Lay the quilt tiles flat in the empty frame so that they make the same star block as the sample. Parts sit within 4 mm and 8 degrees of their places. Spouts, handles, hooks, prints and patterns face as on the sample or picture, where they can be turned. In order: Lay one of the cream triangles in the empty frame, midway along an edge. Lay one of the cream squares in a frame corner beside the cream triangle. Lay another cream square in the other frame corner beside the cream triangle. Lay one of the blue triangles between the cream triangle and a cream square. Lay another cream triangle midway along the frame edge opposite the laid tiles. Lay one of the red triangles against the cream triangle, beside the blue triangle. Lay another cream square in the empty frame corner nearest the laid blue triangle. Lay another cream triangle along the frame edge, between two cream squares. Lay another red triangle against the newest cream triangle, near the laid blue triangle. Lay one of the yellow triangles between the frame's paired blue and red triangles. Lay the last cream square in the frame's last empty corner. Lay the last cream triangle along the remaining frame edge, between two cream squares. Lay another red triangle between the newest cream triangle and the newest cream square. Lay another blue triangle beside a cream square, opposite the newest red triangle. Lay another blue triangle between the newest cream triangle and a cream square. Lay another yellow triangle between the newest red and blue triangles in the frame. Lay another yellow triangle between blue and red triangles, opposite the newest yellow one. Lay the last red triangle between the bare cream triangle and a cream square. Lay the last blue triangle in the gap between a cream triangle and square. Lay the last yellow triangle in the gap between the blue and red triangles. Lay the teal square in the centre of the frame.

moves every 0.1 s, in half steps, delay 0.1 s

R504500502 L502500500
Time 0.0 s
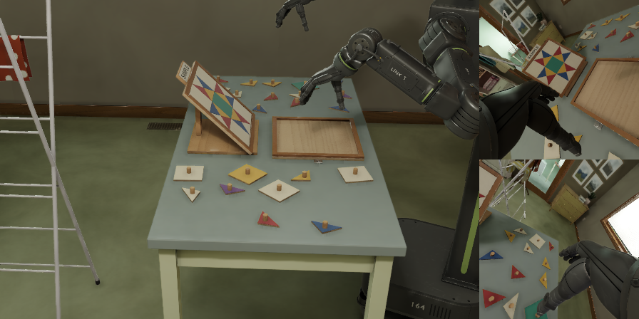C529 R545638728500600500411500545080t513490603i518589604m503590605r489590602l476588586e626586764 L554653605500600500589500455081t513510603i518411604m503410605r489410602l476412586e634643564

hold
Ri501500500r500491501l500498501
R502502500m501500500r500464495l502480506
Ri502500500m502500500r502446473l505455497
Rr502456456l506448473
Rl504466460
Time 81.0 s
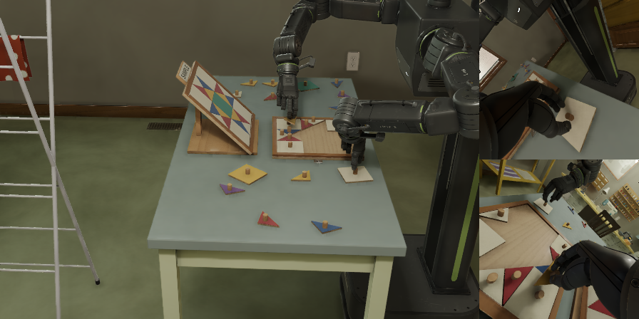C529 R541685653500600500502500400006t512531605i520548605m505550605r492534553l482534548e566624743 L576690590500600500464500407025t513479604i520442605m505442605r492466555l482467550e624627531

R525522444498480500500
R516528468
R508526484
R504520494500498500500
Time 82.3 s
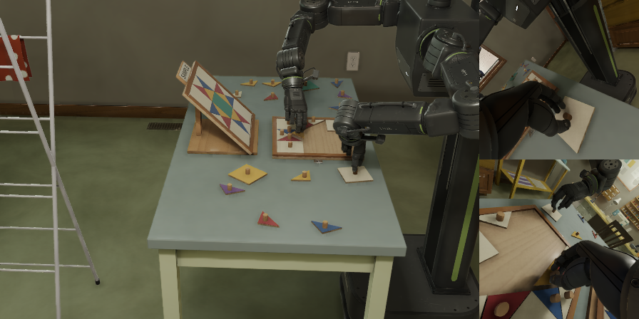C529 R544691645500600500511500401006t513531605i520549605m505550605r492534553l482534548e564630736 L577693590500600500464500407016t513475604i520446605m505446605r492466555l482467550e623627531

R498510502 L502514502t500497500i500505500m500504500
R496506502 L502508502t500496500i500505500m500505500
R496504502 Lt500496500i500505500m500505500
R496504502 Lt500496500i500505500m500505500
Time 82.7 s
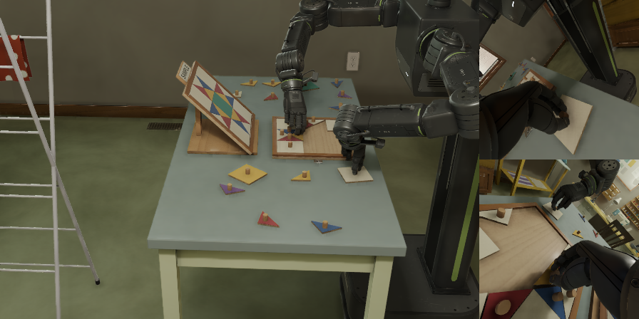C529 R544693645500600500511500401006t513531605i520549605m505550605r492534553l482534548e564631735 L577695590500600500464500407008t513472604i520452606m505451605r492466555l482467550e623627531

R498504502 Lt500499500i500501500m500501500
Lt500498499i500501499m500500499r500500499l500500499
Lr500500498
hold
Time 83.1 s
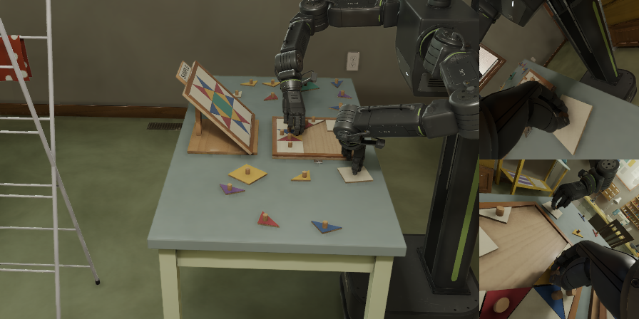C529 R543693645500600500511500401005t513531605i520549605m505550605r492534553l482534548e564631735 L577695590500600500464500407007t513472604i520453605m505452605r492466555l482467549e623627531

Ll500499499
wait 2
R502504502t500501500i500499500m500499500 L502498502
Rt500499500i500499500m500499500 L502492502
Ri500501500m500501500 L502476502
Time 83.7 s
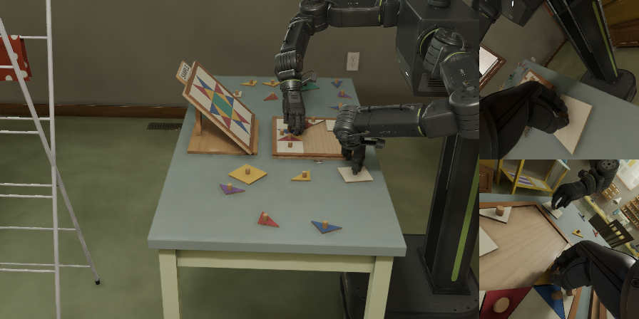C529 R543693645500600500511500401006t513531605i521549605m505550605r492534553l482534548e564631735 L577695590500600500464500407007t513471604i520453605m505451605r492466554l482466548e623627531

Rt500498500i500502500m500502500 L502462502
R502500500t500498500i500503500m500503500 L502450506500502502500
R502494500t500497500i500504500m500504500 L500446512
R502480500t500492500i500507500m500508500r500500501l500500501e498482498 L500460522500504500500
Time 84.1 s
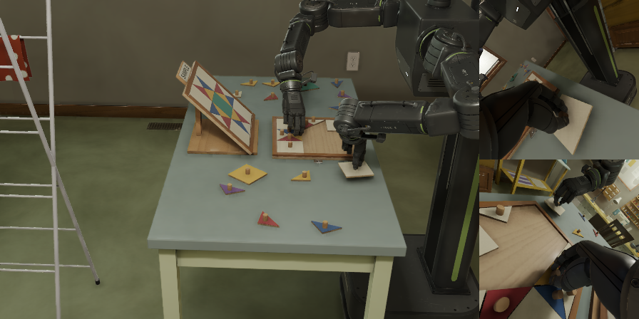C529 R543693645500600500511500401010t513528605i521551605m505552605r492534553l482534548e564631735 L577689590500600500463500407007t513471604i520453605m505451605r492466554l482466548e625627531

R502464504500502500500m500506500r500500502e500474506 L498478530500504500500
R494460520500512500500m500503500e504466520 L498492538500506500500
R482464538500524500500i499502500l500500501e510466536 L498498542500506500500
R467476566500544500500e521462560 L499500546500508500500
